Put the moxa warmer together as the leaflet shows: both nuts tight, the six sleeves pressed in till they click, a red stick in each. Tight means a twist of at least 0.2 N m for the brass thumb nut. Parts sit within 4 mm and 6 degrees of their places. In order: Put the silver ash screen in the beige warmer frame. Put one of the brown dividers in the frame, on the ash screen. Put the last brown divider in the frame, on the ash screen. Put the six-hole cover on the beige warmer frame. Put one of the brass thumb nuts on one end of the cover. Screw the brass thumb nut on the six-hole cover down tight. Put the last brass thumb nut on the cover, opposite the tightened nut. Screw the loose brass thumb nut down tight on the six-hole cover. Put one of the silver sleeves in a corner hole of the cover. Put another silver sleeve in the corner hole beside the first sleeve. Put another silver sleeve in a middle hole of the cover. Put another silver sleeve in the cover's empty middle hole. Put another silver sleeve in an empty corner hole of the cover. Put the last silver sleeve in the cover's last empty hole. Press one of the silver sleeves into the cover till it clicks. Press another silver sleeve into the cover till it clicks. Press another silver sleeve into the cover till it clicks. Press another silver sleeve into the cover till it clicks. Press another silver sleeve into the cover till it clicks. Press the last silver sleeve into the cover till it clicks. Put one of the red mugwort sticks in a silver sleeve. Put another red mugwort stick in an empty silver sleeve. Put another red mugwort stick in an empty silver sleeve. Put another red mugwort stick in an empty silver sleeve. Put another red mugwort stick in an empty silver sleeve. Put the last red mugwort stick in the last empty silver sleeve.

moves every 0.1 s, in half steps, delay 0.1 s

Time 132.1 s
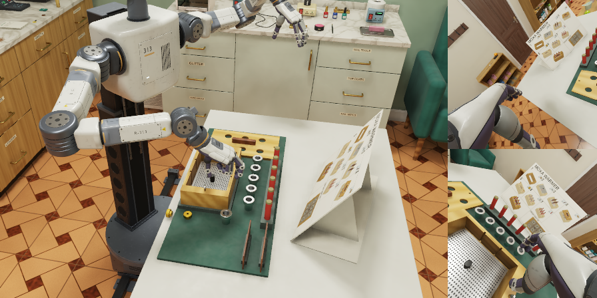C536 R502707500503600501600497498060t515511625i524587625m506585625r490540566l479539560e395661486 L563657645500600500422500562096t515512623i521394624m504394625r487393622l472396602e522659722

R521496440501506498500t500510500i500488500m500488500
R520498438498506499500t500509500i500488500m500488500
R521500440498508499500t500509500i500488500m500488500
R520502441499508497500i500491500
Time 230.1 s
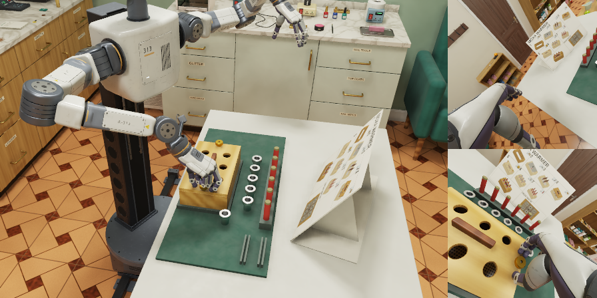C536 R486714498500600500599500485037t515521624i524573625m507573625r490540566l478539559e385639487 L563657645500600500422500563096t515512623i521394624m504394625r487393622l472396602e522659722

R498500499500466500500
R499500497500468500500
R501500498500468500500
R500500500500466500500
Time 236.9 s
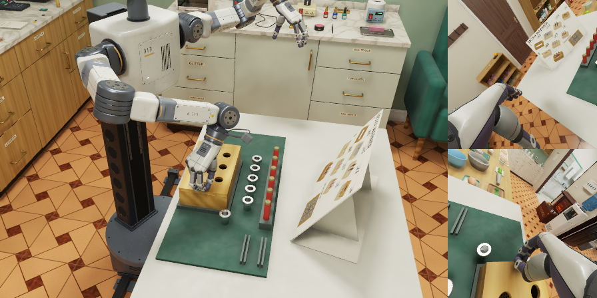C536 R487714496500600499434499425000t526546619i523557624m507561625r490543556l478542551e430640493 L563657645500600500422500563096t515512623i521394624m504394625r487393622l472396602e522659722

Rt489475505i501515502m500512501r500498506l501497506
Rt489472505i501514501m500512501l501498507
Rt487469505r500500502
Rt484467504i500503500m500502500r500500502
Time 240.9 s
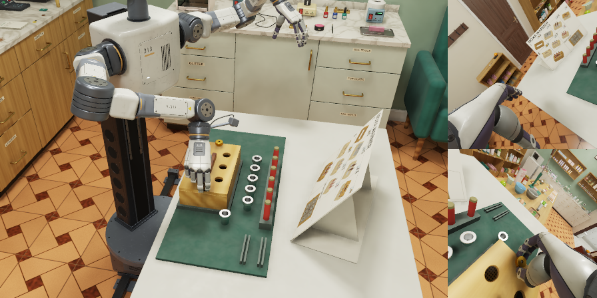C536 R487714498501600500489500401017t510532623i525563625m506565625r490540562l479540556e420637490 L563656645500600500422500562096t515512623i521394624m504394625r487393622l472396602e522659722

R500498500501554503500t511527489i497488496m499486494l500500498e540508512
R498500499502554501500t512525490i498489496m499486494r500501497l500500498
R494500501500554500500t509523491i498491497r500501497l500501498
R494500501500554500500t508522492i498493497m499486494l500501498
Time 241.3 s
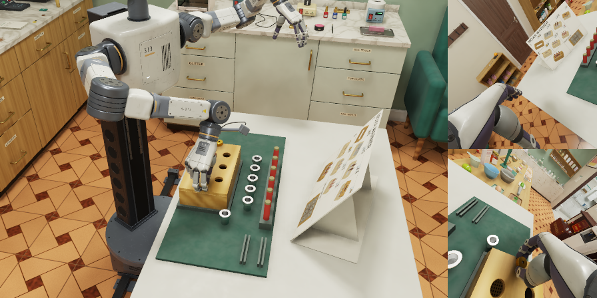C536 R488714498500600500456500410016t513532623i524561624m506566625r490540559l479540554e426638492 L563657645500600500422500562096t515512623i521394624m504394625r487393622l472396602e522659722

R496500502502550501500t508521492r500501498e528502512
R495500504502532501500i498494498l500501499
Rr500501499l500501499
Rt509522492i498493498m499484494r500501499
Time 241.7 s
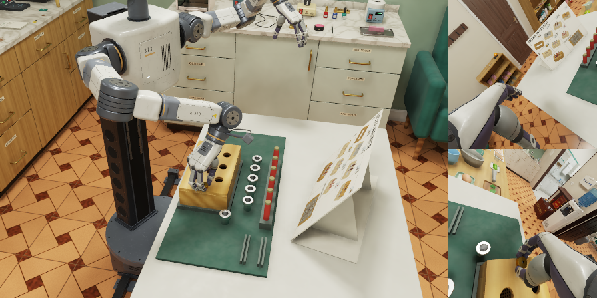C536 R488714498500600500429500430017t513532623i524561624m506567625r490542557l478541552e431639494 L563657645500600500422500562096t515512623i521394624m504394625r487393622l472396602e522659722

Rt509523491i498492497m499484493
Rt506518494i498493498m500488495
Rt502506498i499498499m500496499
Rt499499500i500501500m501502500
Rt500497500i500503500m500504500
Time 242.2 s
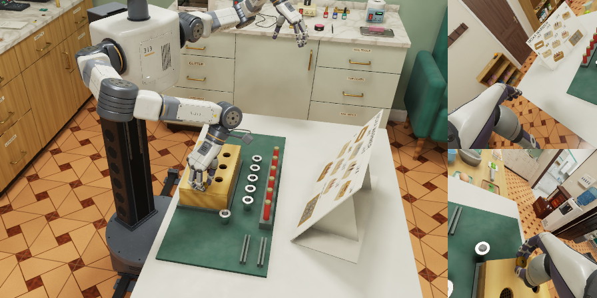C536 R487714498500600500429500430018t514531623i524562625m506567625r490542556l478542551e431639494 L563657645500600500422500563096t515512623i521394624m504394625r487393622l472396602e522659722

R496500502t500495500i500504500m500506500
Rt501485500i500513500m500512500r500499504l500499504
R500500500500500500500t501486501i500515500m500507500l500499503
Rt501491501i499511500r500498507l501498506
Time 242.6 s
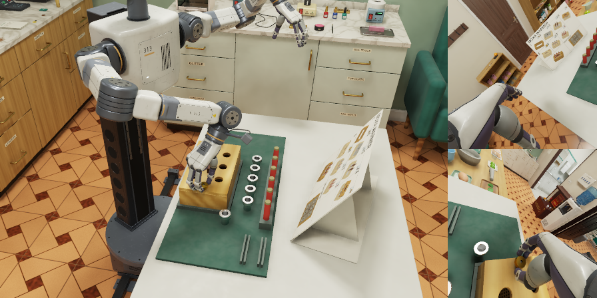C536 R487714498500600500428500430037t514522623i525572625m506576625r490542558l478541553e431639494 L563657645500600500422500563096t515512623i521394624m504394625r487393622l472396602e522659722

R500500500i499503500l500500503
Rr500499504l500500503
R500496500l500500502
R500476500r500500502e501470506
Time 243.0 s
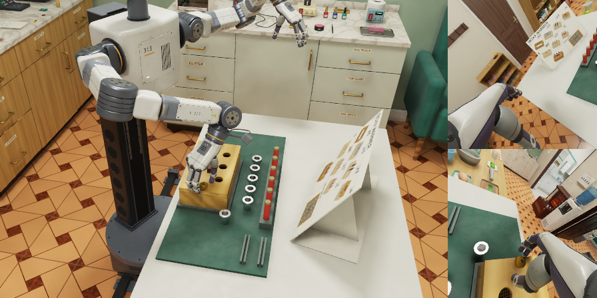C536 R487714498500600500428500430046t514516624i524578625m506577625r490540564l478540557e431639494 L563657645500600500422500562096t515512623i521394624m504394625r487393622l472396602e522659722

R502456497l501499502e499450509
R512454489e503462509
R523470477500498500500r500500501e507484507
R541492457500496500500e519498511
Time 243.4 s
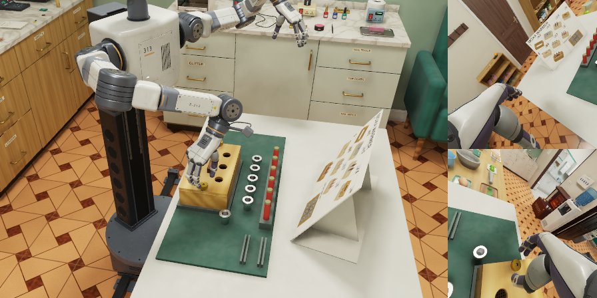C536 R488706496500600500429500430046t514516624i524578625m506577625r490540565l479539559e432632496 L563657646500600500422500562096t515512623i521394624m504394625r487393622l472396602e522659722

R553512442500494500500
R553536442500492500500
R546552449500492500500
R532560466498494499500
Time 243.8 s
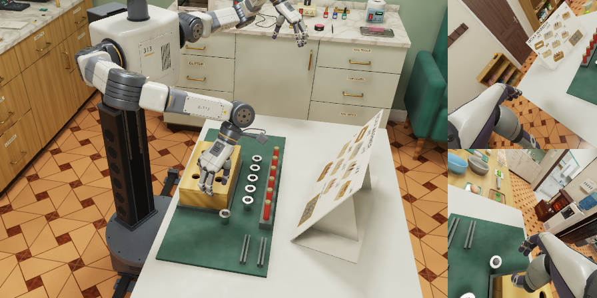C536 R499710485499600501432500427046t514516624i524578625m506577625r490540566l479539559e439637498 L563657645500600500422500562096t515512623i521394624m504394625r487393622l472396602e522659722

R518562481498494499500
R506548492
R502532497
R500518500
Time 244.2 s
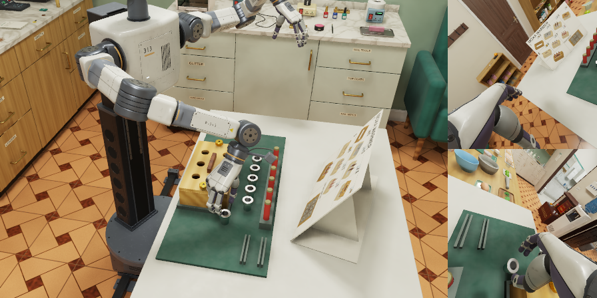C536 R502721481500600500434500425046t515516624i524578625m506577625r490540566l479539559e442644499 L563657645500600500422500562096t515512623i521394624m504394625r487393622l472396602e522659722

R500510500
R500504500
hold
hold
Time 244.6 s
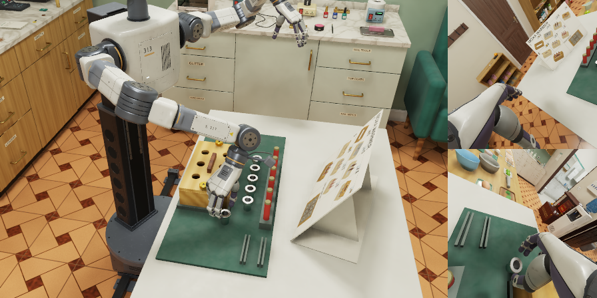C536 R502723481500600500434500425046t515516624i524578625m506577625r490540566l479539559e442645499 L563657645500600500422500562096t515512623i521394624m504394625r487393622l472396602e522659722

R502510501
R501520503501500498500
R501522503
R500516500
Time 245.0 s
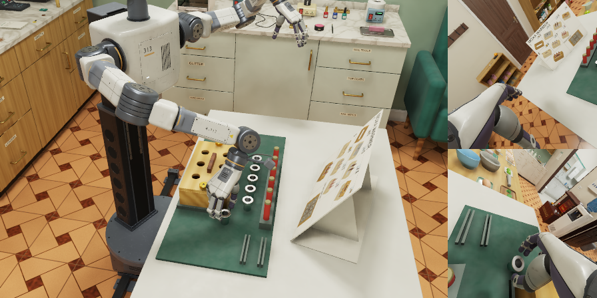C536 R503726482500600500434501425046t515516624i524578625m506577625r490540566l479539559e443647499 L563657645500600500422500562096t515512623i521394624m504394625r487393622l472396602e522659722

R501508498
hold
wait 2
Rt500510500i500489500m500490500
Rt501504500i500498501m500498500
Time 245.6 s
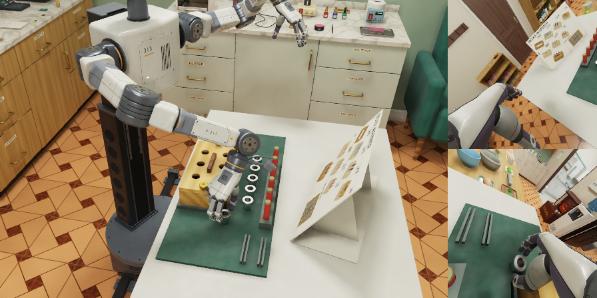C536 R503727481500600500434501425046t515517624i524578625m506577625r490540566l479539559e443647500 L563657645500600500422500562096t515512623i521394624m504394625r487393622l472396602e522659722

Rt500504500i500497500m500497500
Rt500504500i500496500m500495500
Rt500504500m500495500
Rt500504500m500495500
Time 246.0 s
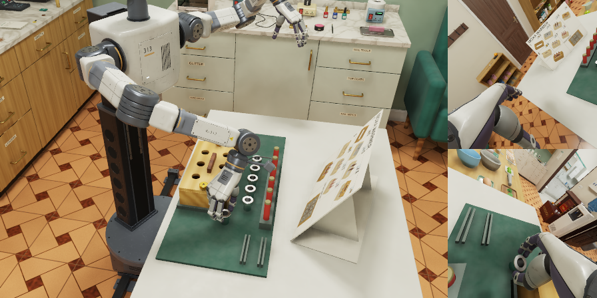C536 R503727481500600500434501425032t515523624i524571625m506570625r490540566l479539559e443647500 L563657645500600500422500562096t515512623i521394624m504394625r487393622l472396602e522659722

Rt500503499i500500499m500499499
Rt501510497i499497499m500497498r500501498l500500498
Rt502516496i499494499m500494498r500500497
Rt501516496i499493499m500493498l501500497
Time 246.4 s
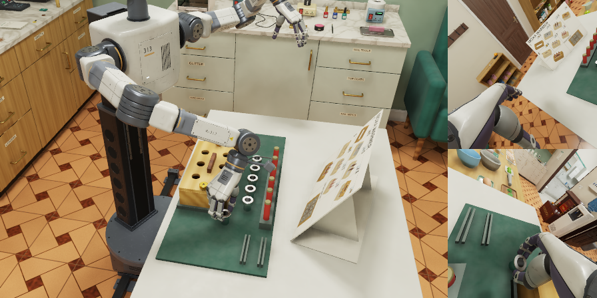C536 R503727481500600500434501425029t515525624i524570625m506569625r490540565l479539559e443647500 L563657645500600500422500562096t515512623i521394624m504394625r487393622l472396602e522659722

R499486502i499491498m500492497r500500497
R499460502m500491497r500500497l501501497
R498432503500496500500
R494412508500488500500t501515496m500492498r500500497l500500498
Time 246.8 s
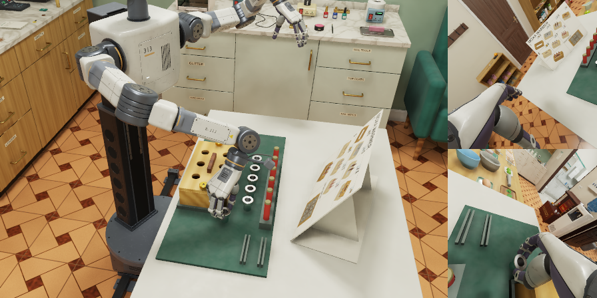C536 R503722482501600500435501424028t515526624i523569625m506568625r491540561l479540555e441643499 L563657645500600500422500562096t515512623i521394624m504394625r487393622l472396602e522659722

R483408522500480500500l500500498e465438488
R470416540500474500500r499500497l500500498
R457434558499470502500
R449454569499466502500
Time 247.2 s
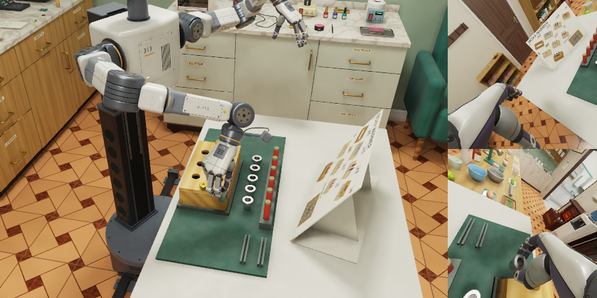C536 R498703488501600500447500415028t515526624i523569625m506568625r490540558l479540553e431631496 L563657645500600500422500563096t515512623i521394624m504394625r487393622l472396602e522659722

R443472575502466501500r500501499l500501499e448468487
R440486578502468501500e456476490
R445502574502472501500e468486493
R453520563502476501500r500501499l500501499
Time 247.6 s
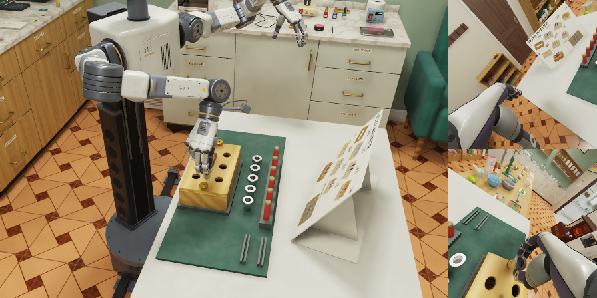C536 R485698504501600499470500405028t515526624i523569625m506568625r490541557l479541552e422626493 L563657645500600500422500563096t515512623i521394624m504394625r487393622l472396602e522659722

R468530544502484501500
R484532520502492501500
R496526507t500515496r500502499
R500516500500498500500
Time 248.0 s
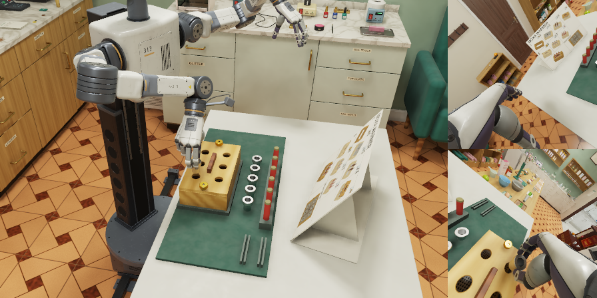C536 R480703512500600500480500402028t515526624i523569625m506568625r490541557l478542551e421628492 L563657645500600500422500562096t515512623i521394624m504394625r487393622l472396602e522659722

R500508500
hold
hold
hold
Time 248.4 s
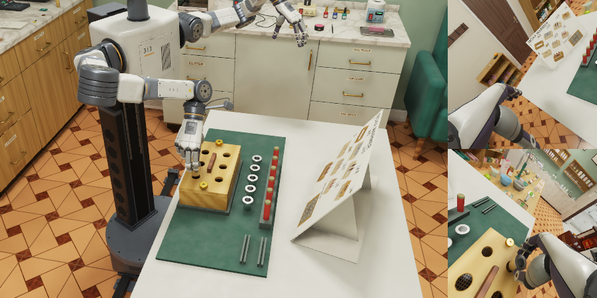C536 R480705512500600500481500402028t515526624i523569625m506568625r490543556l478542551e421629492 L563657645500600500422500562096t515512623i521394624m504394625r487393622l472396602e522659722

R501506503499500502500
R501512506
R502526504
R502536501
R500538500
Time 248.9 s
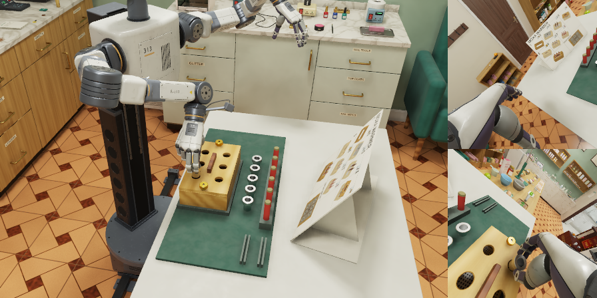C536 R480709513500600499481499402028t515526624i523569625m506568625r490543556l478542551e424632492 L563657645500600500422500562096t515512623i521394624m504394625r487393622l472396602e522659722

R500530500
R500516500
R500504500
hold
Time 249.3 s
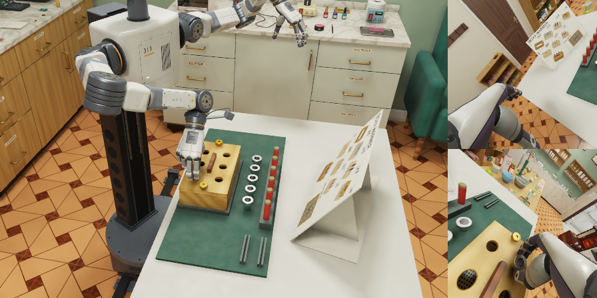C536 R480714513500600499481499402027t514526624i523569625m506568625r490543556l478542551e425634492 L563657645500600500422500562096t515512623i521394624m504394625r487393622l472396602e522659722

hold
Rt501511498i500494499m500494498
R500500500t500504499i500498499m500498499
Rt500499500i500501500m500501500
R500494500t500497500i499503500m500503500
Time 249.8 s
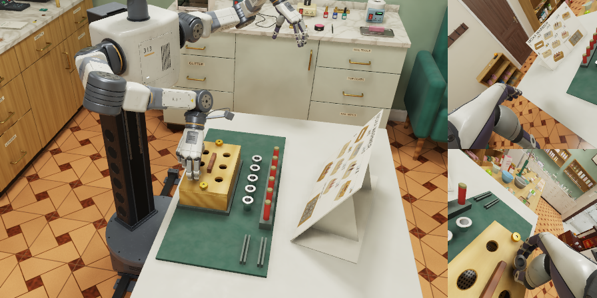C536 R480714513500600499481499402029t514525624i524570625m506569625r490543556l478542551e425634492 L563657645500600500422500562096t515512623i521394624m504394625r487393622l472396602e522659722

R500472500t500495500i500505500m500505500e497478505
R507452497498498499500t500492500i500508500m500508500r500498504l500498504
R529460488500488500500i500505500m500506500r500499504l500499503
R556478477500478500500t501496500r500498507l501498506
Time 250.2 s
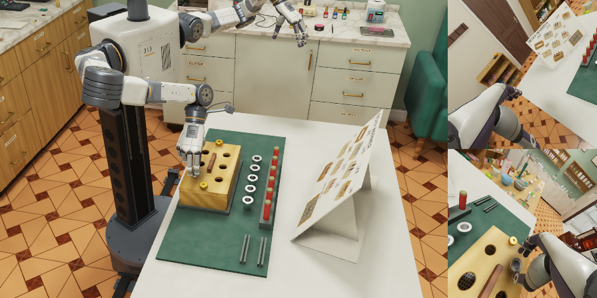C536 R482707512500600499484499401044t514518624i524577625m506577625r490542559l478540554e424629493 L562656646500600500422500562096t515512623i521394624m504394625r487393622l472396602e522659722

R571494470500470500500
R573502470500466500500r499500504l500500503
R569506472500464500500r500500502l500500502e514502504
R564508476500462500500r500500502l500500502e512502503
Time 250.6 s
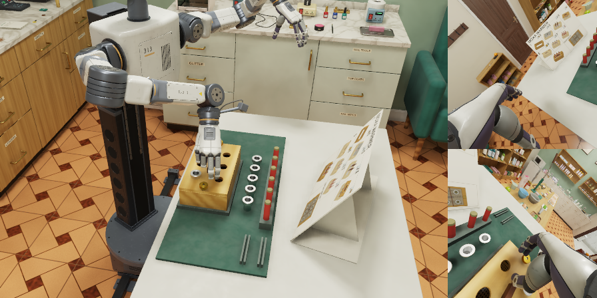C536 R496706506499600499505499400045t515517624i523577625m506577625r490541564l478540557e426630494 L563657645500600500422500562096t515512623i521394624m504394625r487393622l472396602e522659722

R562512476501462498500e509508501
R561518474501462498500e507512500
R561524474499464497500r500499501
R560532475499464497500
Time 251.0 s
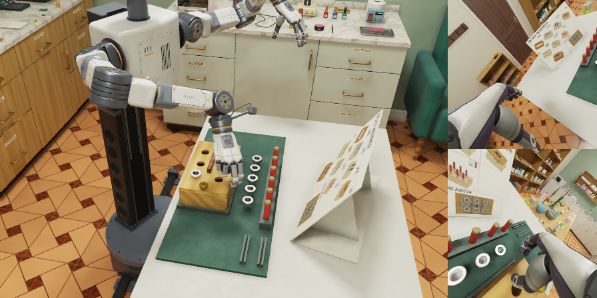C536 R511710500500600500535500406046t515517624i523577625m506577625r490541565l479539559e429632494 L563657645500600500422500563096t515512623i521394624m504394625r487393622l472396602e522659722

R552546480500466500500
R540554483500472500500
R524548490501480498500
R509534497501490498500
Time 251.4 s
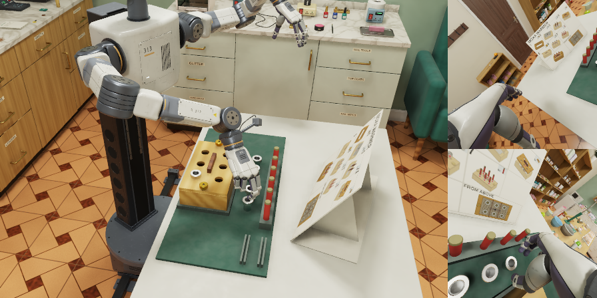C536 R519719496499600500553500415046t515517624i523577625m506577625r490540566l479539559e432638495 L563657645500600500422500562096t515512623i521394624m504394625r487393622l472396602e522659722

R503522499499494497500e504508501
R501514503
R499508502
R500504500
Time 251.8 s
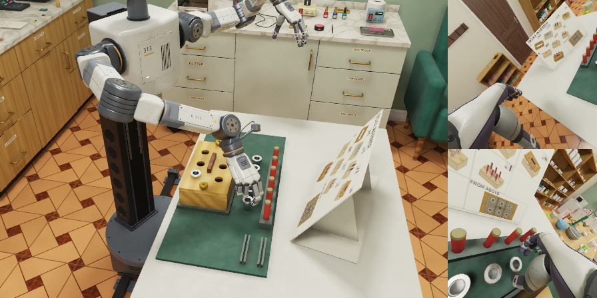C536 R520723496500600500556500417046t515517624i523577625m506577625r490540566l479539559e433640494 L563657645500600500422500562096t515512623i521394624m504394625r487393622l472396602e522659722

hold
hold
R502516501
R502528501500502500500
R502522501
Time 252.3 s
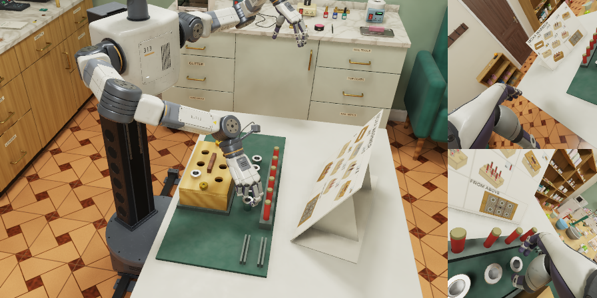C536 R520725496500600500556500417046t515517624i523577625m506577625r490540566l479539559e434642495 L563657645500600500422500562096t515512623i521394624m504394625r487393622l472396602e522659722

hold
hold
hold
Rt500510500i500490500m500489500
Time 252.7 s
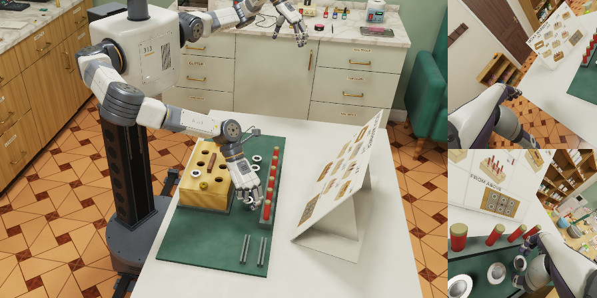C536 R520727496500600500555500417046t515517624i523577625m506577625r490540566l479539559e434643495 L563657645500600500422500562096t515512623i521394624m504394625r487393622l472396602e522659722

Rt500504500i500499500m500498500
Rt500503500i500497500m500497500
Rt500503500i500496500m500496500
Rt500503500i500496500m500495500
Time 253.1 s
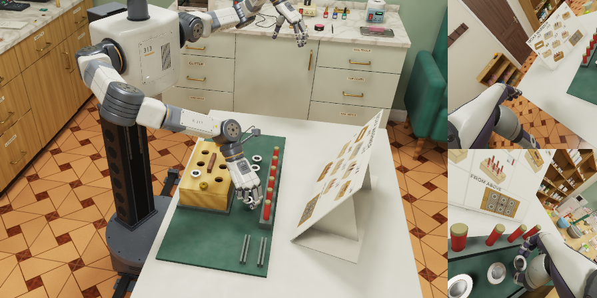C536 R521727496500600500555500417037t515521624i523573625m506573625r490540566l479539559e434643495 L563657645500600500422500562096t515512623i521394624m504394625r487393622l472396602e522659722

Ri500496500m500495500
Rt500499500i501500500m500499500
Rt500506499i500497500m500497499r500501499l500500499
Rt501509498i499496499m500496498r500500497l501500497
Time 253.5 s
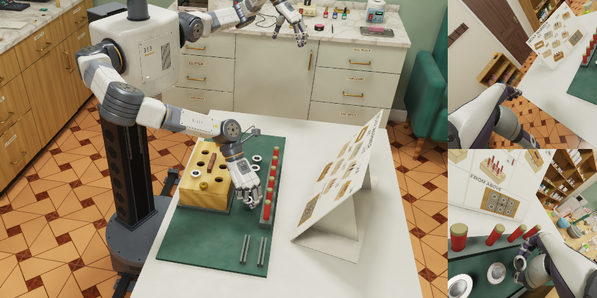C536 R521727496500600500555500417031t515523624i524569625m506569626r490540566l479539559e434643495 L563657645500600500422500562096t515512623i521394624m504394625r487393622l472396602e522659722

Rt500507499i499497500m500497499
R500484500t500508499i499497499m500496499r500500497
R500456500t500509498i500496499m500495498r500500497l500500498
R493426503500504500500t501510498r500500497l500500498e484456499
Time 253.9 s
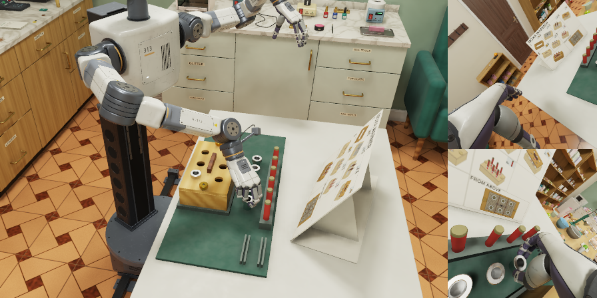C536 R521725496500600500555500417029t515525624i523568625m506568625r490540563l479539556e434642495 L563657645500600500422500562096t515512623i521394624m504394625r487393622l472396602e522659722

R482406509500512500500t501511498i500494499m500493498r500500497l500500498e480442501
R459410521500518500500t501512497r500500497l500501498e474446499
R435430536502524501500t501514497i499493499m500492498l500501498e465454495
R421456543502524501500t501516496i499493498r500501498l500501498e463466494
